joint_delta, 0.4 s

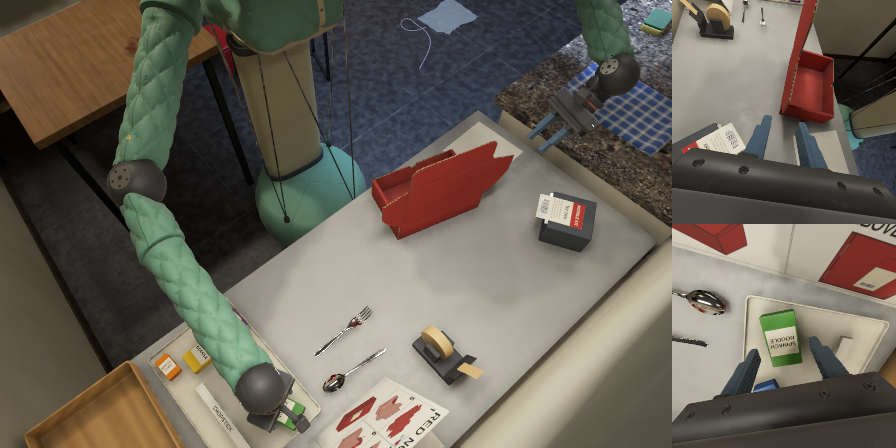R joints 63 43 -63 53 70 -84 -27, 958 -562 71, 0 0 -100, 55 -83 0, 68. L joints 74 56 -81 91 124 -69 -75, 805 279 236, -13 -70 -71, -99 16 2, 35. Torso joints 831. Base. Camera 1205 -504 1151, -45 23 -86, 54 84 -5

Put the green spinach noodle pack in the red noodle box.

R478489502483489525515500 L500500500499500500500500 B500500500
